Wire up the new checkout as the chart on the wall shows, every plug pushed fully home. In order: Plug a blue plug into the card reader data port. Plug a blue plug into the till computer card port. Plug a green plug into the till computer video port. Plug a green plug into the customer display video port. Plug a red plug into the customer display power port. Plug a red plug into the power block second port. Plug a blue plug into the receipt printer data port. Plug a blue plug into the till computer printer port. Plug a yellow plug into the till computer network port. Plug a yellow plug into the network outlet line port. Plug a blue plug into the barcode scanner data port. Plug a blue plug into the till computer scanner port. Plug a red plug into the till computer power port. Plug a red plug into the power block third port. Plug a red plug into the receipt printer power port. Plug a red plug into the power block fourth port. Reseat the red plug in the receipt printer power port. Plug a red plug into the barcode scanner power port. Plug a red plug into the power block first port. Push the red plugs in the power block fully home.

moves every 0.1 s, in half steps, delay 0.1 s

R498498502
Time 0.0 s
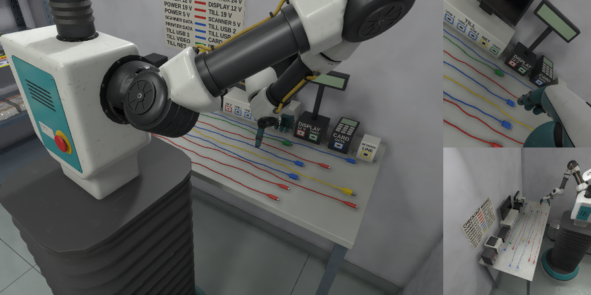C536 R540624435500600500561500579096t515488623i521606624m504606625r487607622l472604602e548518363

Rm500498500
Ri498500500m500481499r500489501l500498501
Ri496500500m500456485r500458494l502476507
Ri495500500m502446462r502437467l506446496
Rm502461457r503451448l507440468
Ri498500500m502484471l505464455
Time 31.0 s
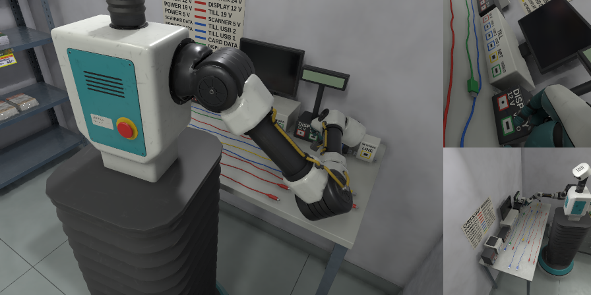C536 R593657481519588543465465587016t515525624i515569626m506543574r490540566l478539560e557621370

R467496516500532524500
R467496516500530524500
R466496518500530524500
R467498516500532524500
R464498518500532524500
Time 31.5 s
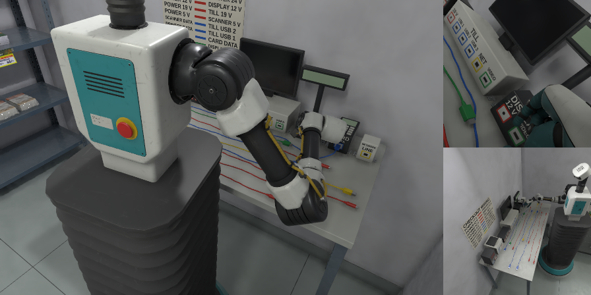C536 R586657485511591540494461592016t515525624i515569626m506543574r490540566l478539560e548628372

R465496516500532524500
R464496518500532524500
R467498516499532526500
R466498518499530526500
R468498519498530524500
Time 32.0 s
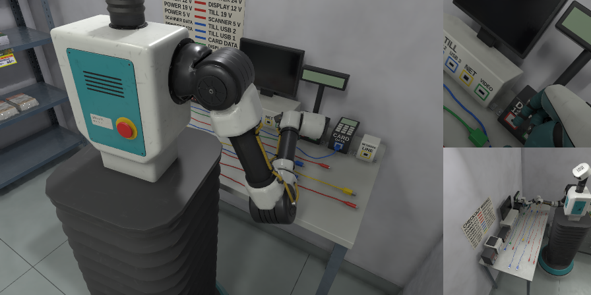C536 R576657489500593538532464588016t515525624i515569626m506543574r490540566l478539560e532637381

R470500521498530524500
R472502521500532524500
R474504522500532524500
R473504524500530524500
R475504526498530524500
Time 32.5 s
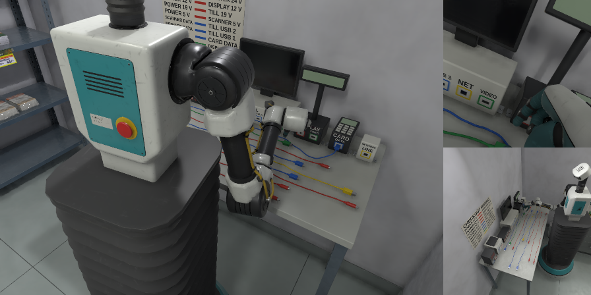C536 R570657494490592539559474576016t515525624i515569626m506543574r490540566l478539560e521640390

R477506526498530524500
R479506529500532524500
R477508528500532524500
R477506528500530524500
R479506527498528522500
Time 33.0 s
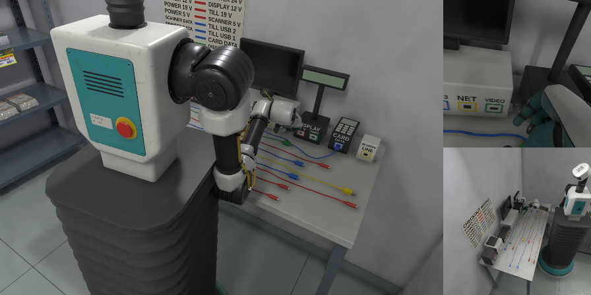C536 R564660501481589542582490557016t515525624i515569626m506543574r490540566l478539560e511640401

R487502516500518514500
R493500507499508506500
hold
hold
hold
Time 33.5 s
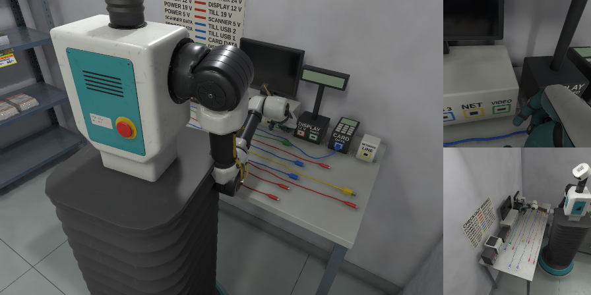C536 R561661505477587544589500545016t515525624i515569626m506543574r490540566l478539560e507639407

B500503502
B501511508
B503522516
B504534523
B505545530
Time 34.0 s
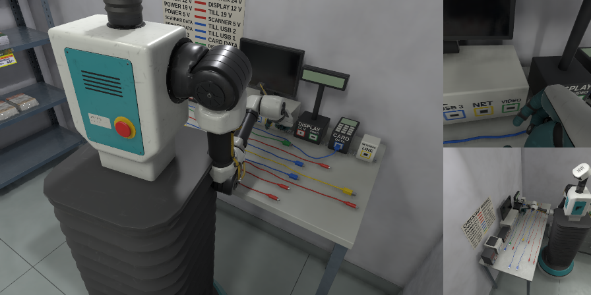C536 R555661509476587544588500547016t515525624i515569626m506543574r490540566l478539560e502639411

B505554536
B506561542
B506565545
B506566546
B506565545
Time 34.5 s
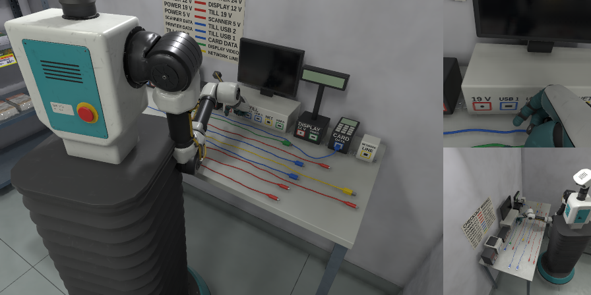C536 R507661537470587540580500560016t515525624i515569626m506543574r490540566l478539560e467639433

B506563543
R501496496 B505558539
B504550534
B504540528
B503530521
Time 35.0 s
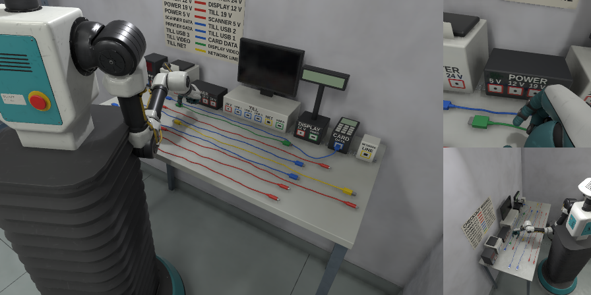C536 R462661555465587535571500570016t515525624i515569626m506543574r490540566l478539560e442639444

B502518513
hold
hold
hold
hold
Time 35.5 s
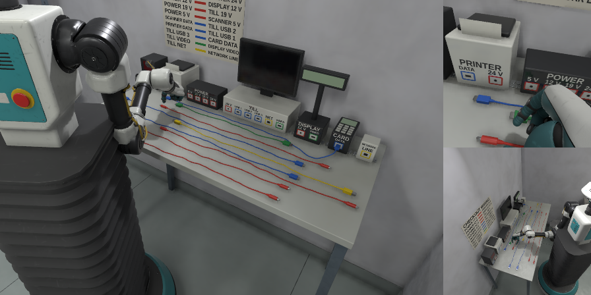C536 R449661559464587534568500573016t515525624i515569626m506543574r490540566l478539560e432639448

hold
hold
hold
hold
hold
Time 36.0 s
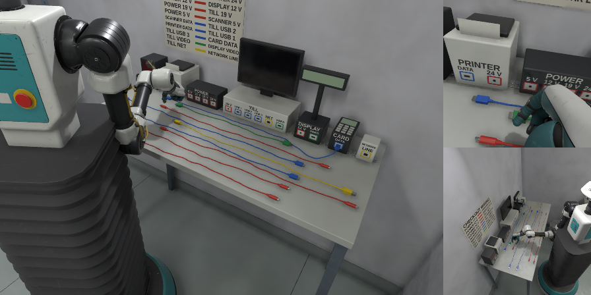C536 R448661559464587534568500573016t515525624i515569626m506543574r490540566l478539560e432639448

R491498541
R481496584
R476494603
R480498590500502500500
R489496553
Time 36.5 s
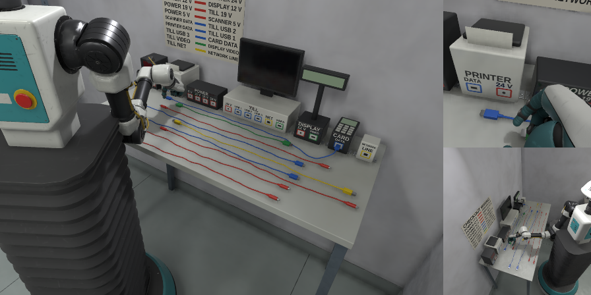C536 R445661574463587533568500574016t515525624i515569626m506543574r490540566l478539560e430633464

R495494517
hold
hold
hold
R494522521500502500500
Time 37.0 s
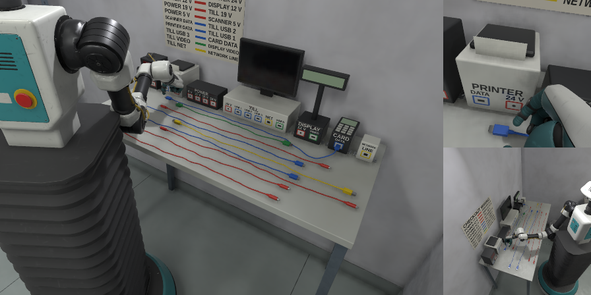C536 R445660579463587534568500573016t515525624i515569626m506543574r490540566l478539560e430632466

R492542543500504500500
R491546541
R493532527
R494524513
R493518505
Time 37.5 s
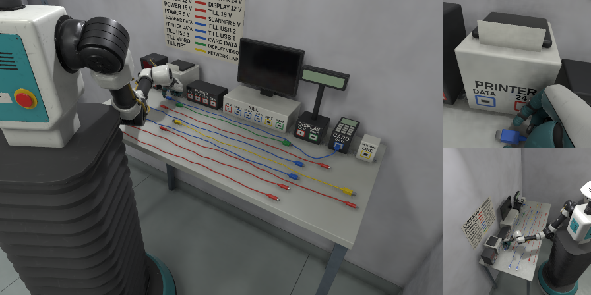C536 R443670587464587534570501572016t515525624i515569626m506543574r490540566l478539560e430627473

R496510497502490498500
R499502494502478498500
R503498492500472500500
R501496492500472500500t500505500i500494500
R501498494500482500500
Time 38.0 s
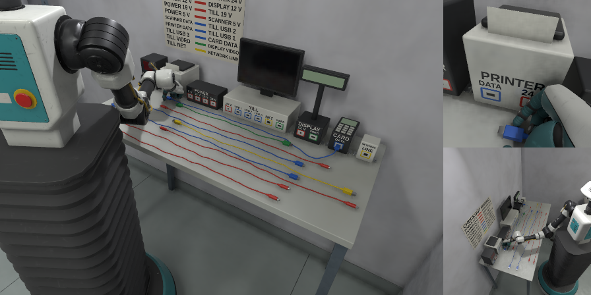C536 R443672586460587530560500580016t516525624i515569626m506543574r490540566l478539560e433627473

R499502496i500494500
Rt499504500i500494500
Rt499504500i501494500
Rt499504500i501493500
Rt499501500i500497499
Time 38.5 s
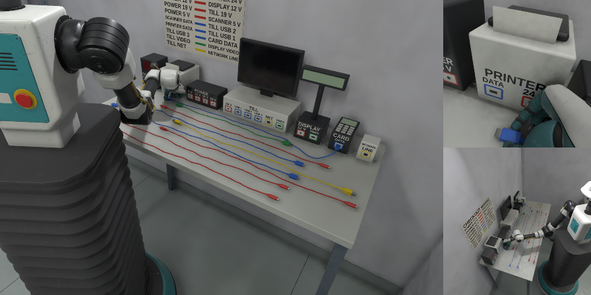C536 R443672586458587527554499584006t516531625i516561626m506543574r490540566l478539560e435627473

Rt500507498i501491497m500500499r500501499l501501499
Rt500514495i502485494m500500497r500500497l501500497
Rt501518494i503483493l501500497
Rm500500497r500500497l501500497
Rm500500497r500500497l501501497
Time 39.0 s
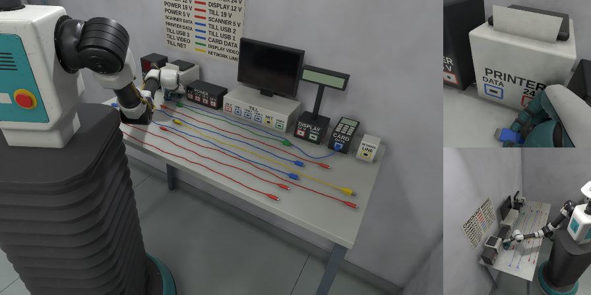C536 R443672586458587527554500584004t516532624i516558625m506544572r490540563l479539557e435627473

Rm500500497r500500497
Rm500500497r500500497l500500498
Ri503484494m500500497r500501497l500500498
hold
R497490495m500500497l500501498
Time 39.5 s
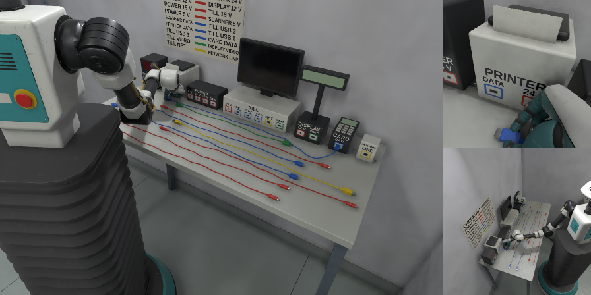C536 R443672586458587527554500584004t516532624i516558625m507544568r491540559l479540553e435627473

R492468486m500500497r499501499
R503452474500506500500t501515495i502486495m500500497r499501499
R525450460500518500500t501510497i501491497m500501498l500501499
R552460448500530500500t501512497i501489497r500501499
R565466444500536500500t501514496i502487496
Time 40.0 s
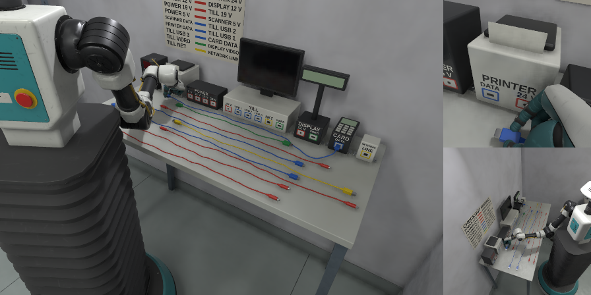C536 R447664580460587530561500579005t516532624i516559626m507545563r490542557l478541551e435632466

R571474443500538500500t501515496i502485495r500501499
R575476442500538500500t501516495i502483494
R575480442500538500500t502517494i503482493
R575484442500538500500t501517494
R575490442500540500500r500501500
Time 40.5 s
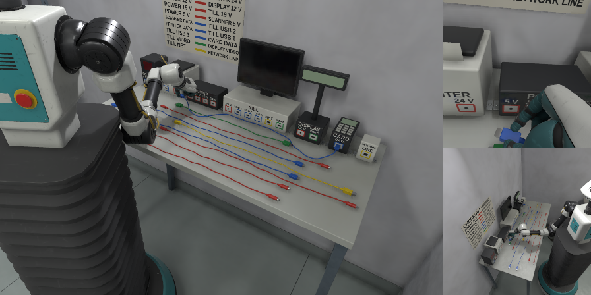C536 R464659567471586541581500558004t516533624i516559626m507545563r490543556l478541551e440636456

R575494442500540500500
R575494442500538500500
R575496442498538500500
R575496444498538500500t501514495i501485494
R575498442500540498500t502516495i502483494
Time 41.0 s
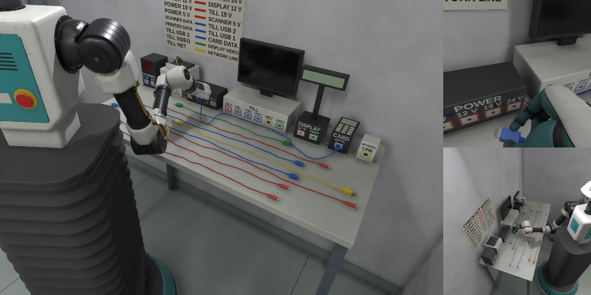C536 R486658551488586549597501524004t516533624i517559626m507545563r490543556l478541551e452638445

R573498444500540498500t502517494i502483493
R573498442500538500500t501515495i502486495
R575496444500538500500t501517495i502484494
R575496444498538500500t501511497i502489497
R575496446498538500500t501510497i502491497
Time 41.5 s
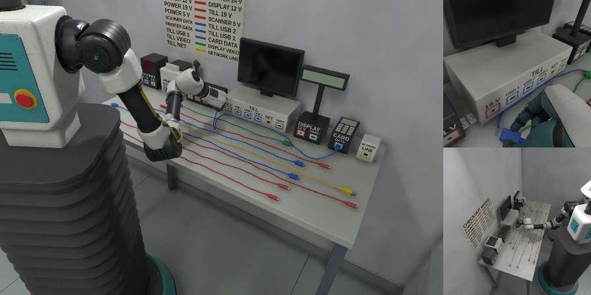C536 R507658537505586551599501489004t516532624i516559626m507545563r490543556l478541551e465636438

R572496448498538500500t500509497i501491497
R570496447500538500500t500508498i501491497
R570496447500538500500
R570496447500536500500l500500501
R572494448498536500500
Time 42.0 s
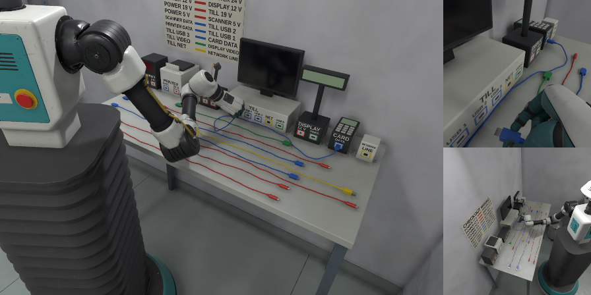C536 R524658524519586547592501460005t516532624i516559626m507545563r490543556l478541551e475632434

R554494459498528500500
R526494478498516498500
R505496495
hold
R496498501500500500500
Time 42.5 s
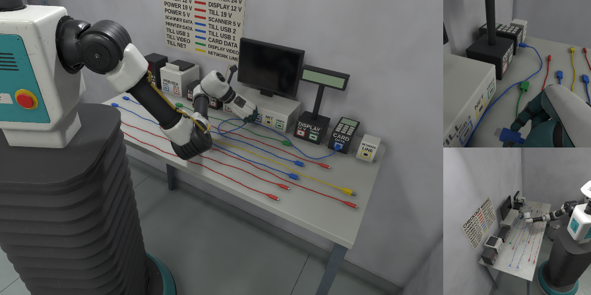C536 R536657516529586542582500443005t516532624i516559626m507545563r490543556l478542551e482628433

R499502504
R509516518
R519532532500498500500
R522536538
R520530536500498500500t500510497i501490497
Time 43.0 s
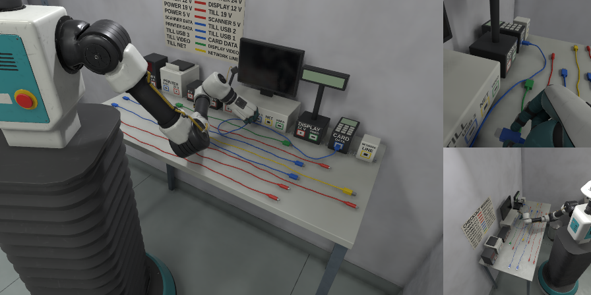C536 R538662520528586542583501444005t516532624i516559626m507545563r490543556l478542551e479629439

R516518527t500512496i502488496
R511508520t500514496i502487496
Rt501511497i502488496l500500499
R501496504t500507498i501491497
Rl501500500
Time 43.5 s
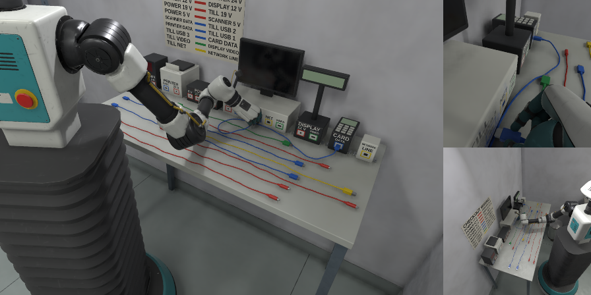C536 R542666526528587542583501444004t516533624i516559626m507545563r490543556l478542551e478628445

hold
Ri501492498
R498496500500500498500
R500496502503502496500
R501496504505502495500
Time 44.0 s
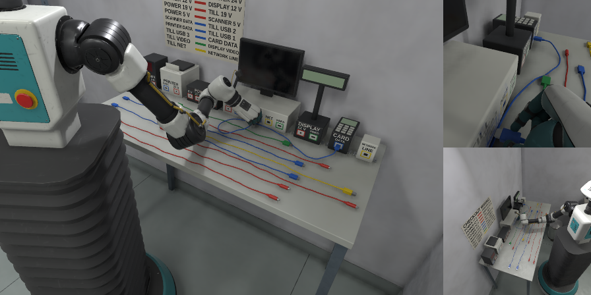C536 R542666526528586542583500444005t516532624i516559626m507545563r490543556l478541551e477629445

R503496507
R503498505
R501496504
R501496504
hold
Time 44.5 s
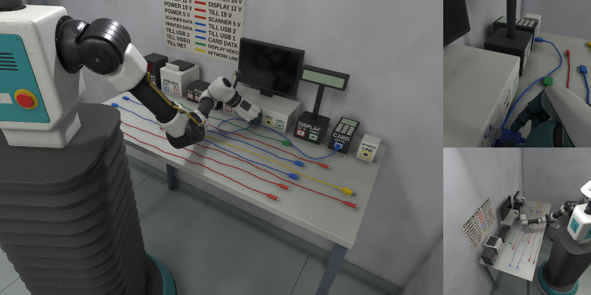C536 R543666527530585543582500443005t515532624i516559626m507545563r490543556l478541551e477628446

Rt502510497i502490496
Rt503511497i502488496
Rt503513496i502486495
R498498502500502500500t503518494i503482493
R497498504504508499500t504527489i505473487m500500501r500499501
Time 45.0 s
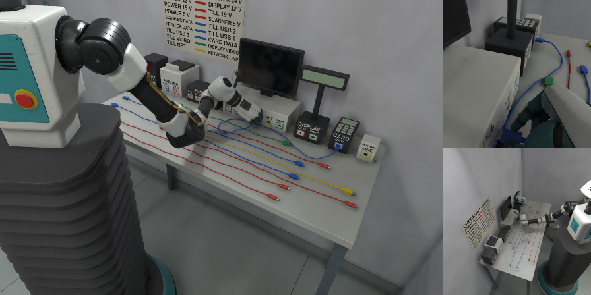C536 R543666528530585544582500443004t515532624i516559626m507545563r490543556l478541551e477628446

R497498506507516497500t505532486i507468484
R499496508505516497500m499500500r499500500
R500494510502512498500m500500499
R502494511
hold
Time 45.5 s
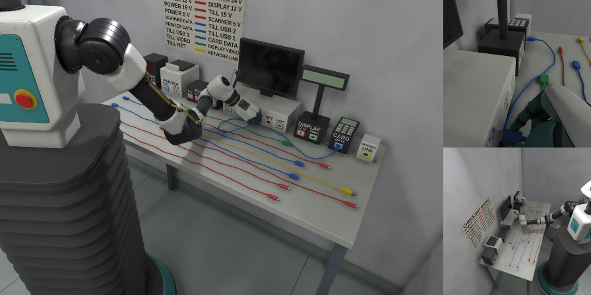C536 R543666528536583543576500435003t514534624i516559626m506545563r489543557l478541551e475628451

R501500508
R500506510
R500506510t509531486i507467483r500500499
hold
R500494510
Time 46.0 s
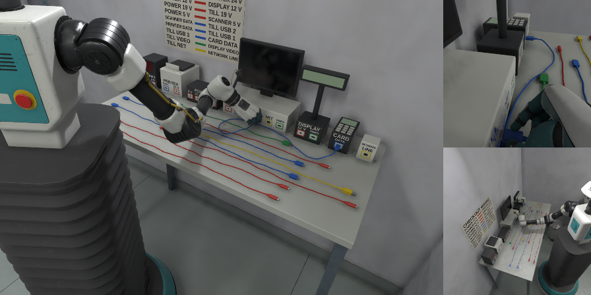C536 R543667529536583542576500435003t513534623i516559626m507545563r489543556l478541551e474628452

R502490511
R502490511
hold
R502500511502500498500
R502506511
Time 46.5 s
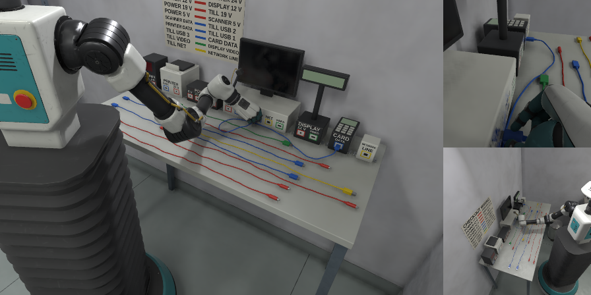C536 R544666529536583542576500435003t514534624i516559626m507545563r489543556l478541551e475628452

R502506513
hold
R504498513
R506494513t510531486
hold
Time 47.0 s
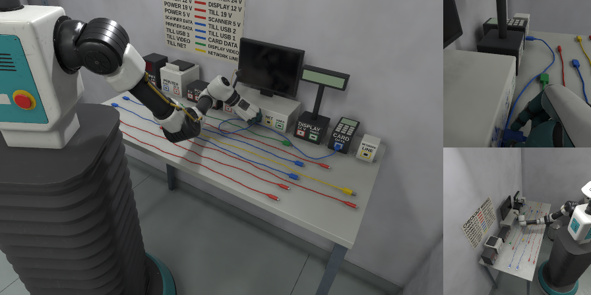C536 R544667529536583542575500434003t513534623i516559626m507545563r489543556l478541551e474628453

hold
R501498508500500500500
hold
hold
R497498504
R494498499
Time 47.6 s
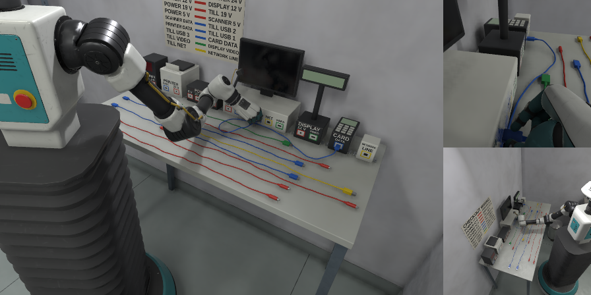C536 R544666530536583542575500434003t514534624i516559626m507545563r489543556l478541551e474628453

R493498495
R491496492
R490496488
R488496486
R490496486i507469484
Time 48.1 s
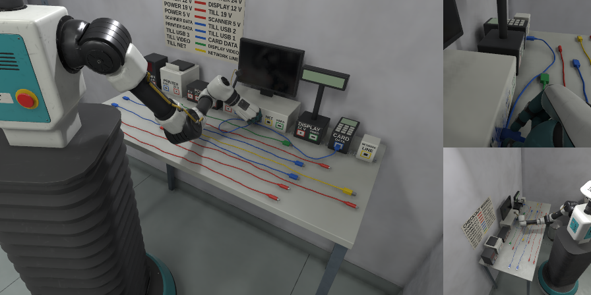C536 R543666529536583543576500435003t519533624i516558625m507545563r489543556l478541551e474629450

hold
hold
R494494489
hold
R489490484t500528488i505474487
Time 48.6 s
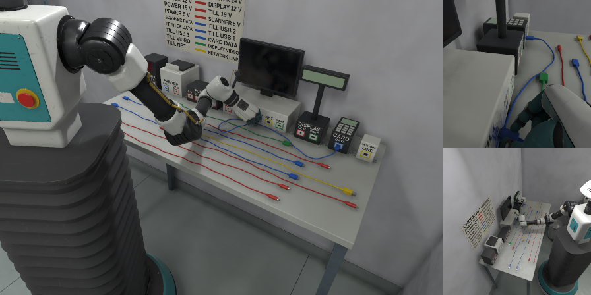C536 R543666528536583543576501435003t521533624i516558625m507545563r489543556l478541551e474629449

R481482472t499525490i504477489
R469478468498494500500t495517493i504481491
R457478476498480500500t496512495i502486494
R453486488498470502500t496511496i502487495
R452490498496466501500t494498503i499503503m499499512r501497510l501498509
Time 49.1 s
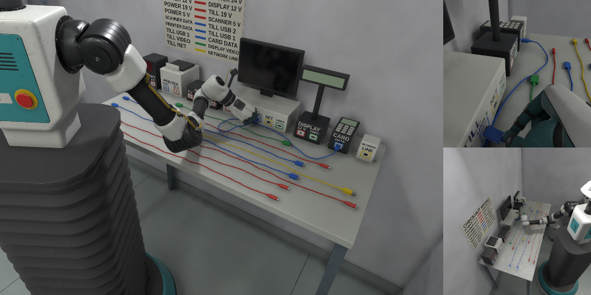C536 R536663523533583545581500441000t521542622i517550623m507545563r489543556l478541551e475631439

R451494501496464501500i499502502
R449500501496464501500t495501501i500500501
R449502501496464501500i500497499m500500502l500500501
R464502500498474502500t500510496i502489496m500500498r500501499l500500498
Rt501517494i503483493m501500497r500500497
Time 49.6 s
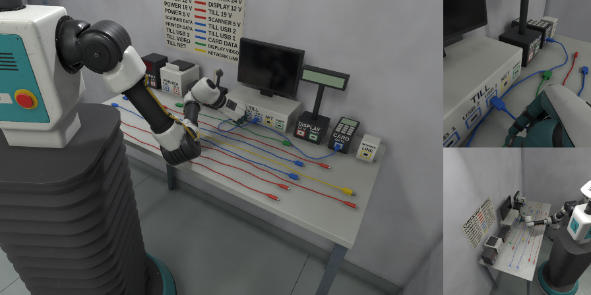C536 R524663524518585549594499466000t516540624i516553626m506544574r490540566l479539560e475633430

Rt500507498i501492498m500500497l501500497
Rt500503499i500497499m500500497r500500497
R504492499500504500500t500502499i500497499l500500498
R527474495498518500500t500499499i500502500m501500500r499500500l500501500
R554458491498530502500t500493499i499511501m500500503r500500502l500500502
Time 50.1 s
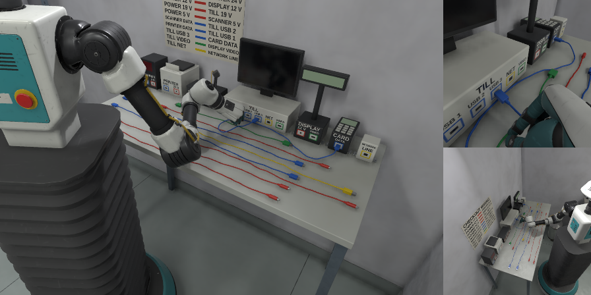C536 R523662523516585549595500469000t515539625i517550625m506544570r491540562l479539556e476632430

R573466489498538502500t500490499i498515501m500500504r500500502l500500503
R573482489498538502500t500491500i498515500r500500502
R546494492498524502500i499507499m500500502r500500502l500500502
Rt500499501
hold
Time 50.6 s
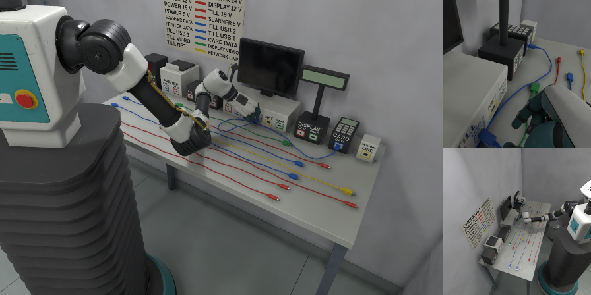C536 R538657521527587542584500446011t515529624i515565626m506544574r490540565l479540559e482627437

hold
hold
hold
hold
R500498502
hold
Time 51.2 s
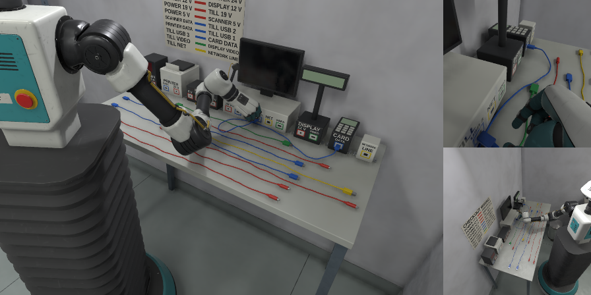C536 R538657521527587542584500446010t515529625i516565625m506544574r490540566l479539560e482627437

hold
R498500502
R502520513
R506538523
R506536523
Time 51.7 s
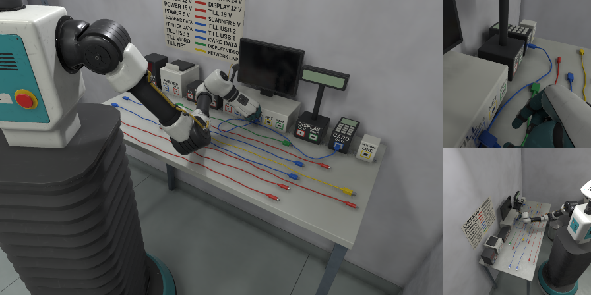C536 R539659522527587542584500446010t515529625i516565625m506544574r490540566l479539560e481628439

R501524514
R501518506
R500516502
R500508500
hold
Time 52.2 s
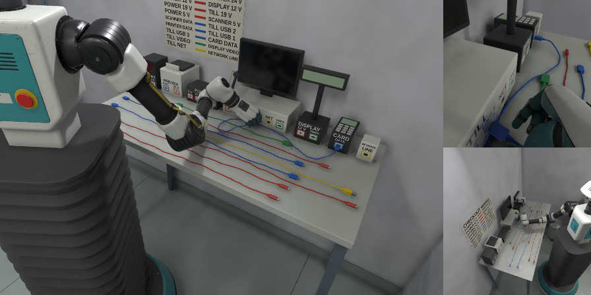C536 R540667525527587542584500446010t515529625i516565625m506544574r490540566l479539560e477629443

hold
Rt500506500i500497501
hold
Rt500506500i500496500
Rt500506500i501493500
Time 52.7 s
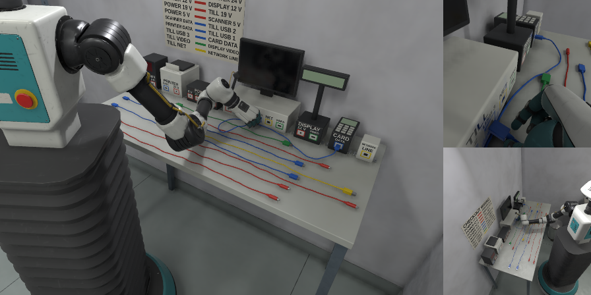C536 R540667526527587542584500446004t515534625i516562626m506544574r490540566l479539560e477629443

Rt500501500
Ri501494500
Rt501509497i501492497m500500499
Rt501516495i502486494m500500497r500500498l500500497
Rt502521493i503481492r500500497
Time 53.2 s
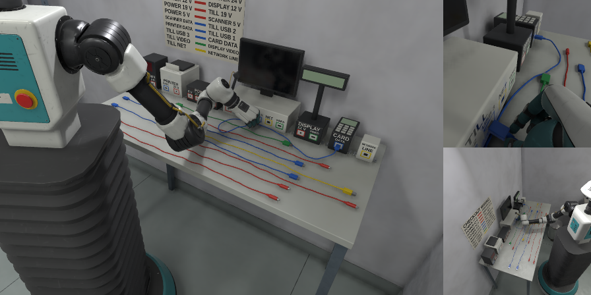C536 R540667525527587542584500446000t516538624i516555625m506544573r490540565l479540559e477629443

Ri503483493m500500497
Rm500500497r500500497l501501498
Rm500500497r500500497l501501498
Rm500500497l501501498
R502496500m500500497r500500497l500500498
R506494501
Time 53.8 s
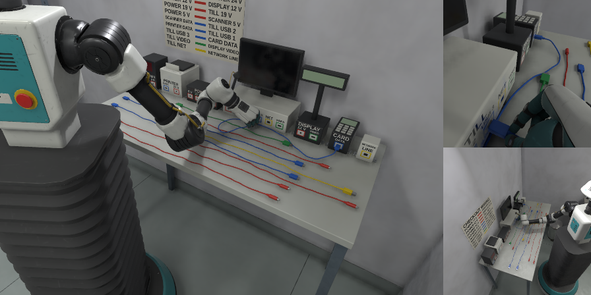C536 R540667525527587542584500446000t516539624i517556625m506544568r491540561l479541555e477629443

R506494503m500500497r499501497l500500498
R505494507
R505494509
R504494513m500501498r500501499l500501499
R505498515
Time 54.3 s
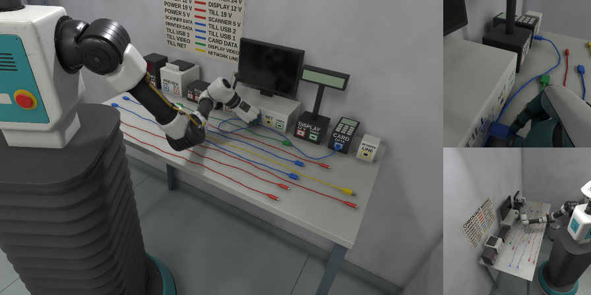C536 R541667525527587542584500445000t515540624i517556625m506544564r490541557l479541552e478629444

R505500515
R505498515r500502499l500500499
R505494515
R505496517
R505498517
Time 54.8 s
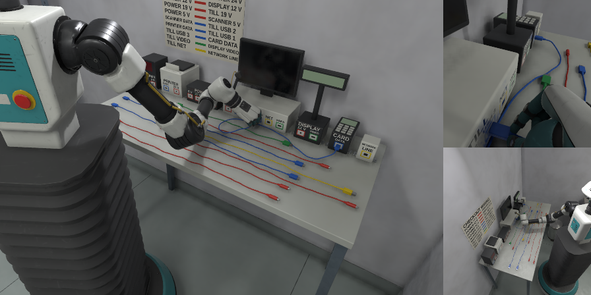C536 R542667525527587541584500445000t514540624i517556625m506545563r490543556l478542551e477628445

R505498515
R504496513
hold
hold
hold
